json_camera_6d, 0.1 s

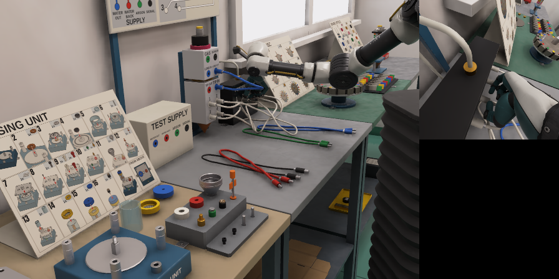R 152 -161 1775, -37 86 35, 57 -9 82, 8, tips 13 31 105, 18 63 108, 6 45 63, -10 43 56, -22 41 51. Base. Camera 548, -4 -94 -34
{"arm": {"position": [0.152, -0.161, 1.775], "rotation": [-0.737, -0.500, 0.455, 0.568, -0.091, 0.818], "gripper": 0.008, "thumb": [0.013, 0.031, 0.105], "index": [0.018, 0.063, 0.108], "middle": [0.006, 0.045, 0.063], "ring": [-0.010, 0.043, 0.056], "little": [-0.022, 0.041, 0.051]}, "base": [0.000, 0.000, 0.000]}

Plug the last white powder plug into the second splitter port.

{"arm": {"position": [0.179, -0.171, 1.745], "rotation": [-0.797, -0.448, 0.405, 0.500, -0.111, 0.859], "gripper": 0.020, "thumb": [0.013, 0.019, 0.107], "index": [0.016, 0.076, 0.109], "middle": [0.006, 0.044, 0.067], "ring": [-0.010, 0.041, 0.058], "little": [-0.021, 0.039, 0.053]}, "base": [0.000, 0.000, 0.000]}
